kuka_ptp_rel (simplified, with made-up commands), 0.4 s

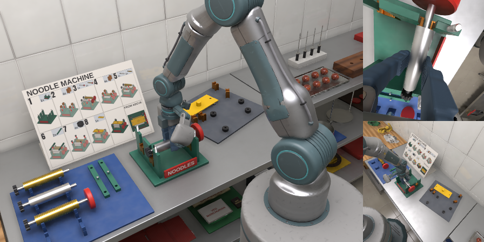R joints -6 26 121 0 32 -72, 482 46 99, 0 0 -100, -98 20 0, 30. Torso joints 233. Base. Camera -326 705 928, 62 -54 -57, -68 -73 -5

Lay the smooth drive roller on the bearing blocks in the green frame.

PTP_REL {A1 -0.34, A2 1.41, A3 -0.49, A4 -0.51, A5 -0.56, A6 1.23}
GRIP(0.0)
